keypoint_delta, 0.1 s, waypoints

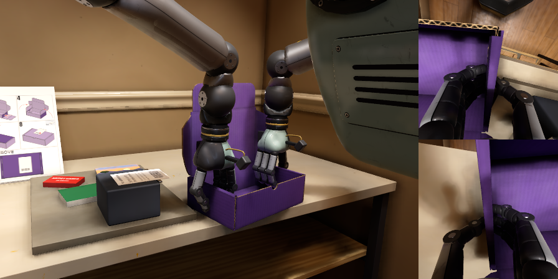R 181 289 855, -1 100 0, -76 -1 -65, 3, tips 0 -9 141, 23 12 145, 0 12 145, -23 12 145. L 10 286 685, -3 100 4, -76 0 -65, 7, tips 0 14 145, 23 -11 147, 0 -11 148, -23 -10 147. Base. Camera 321, 0 20 98, 100 -2 0

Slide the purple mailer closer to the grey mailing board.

R501507501494500495501500501t500522488i500486495m500486495r500487496 L499501501497501498504501504t500500500i500504500m500500500r500502499 B500500500
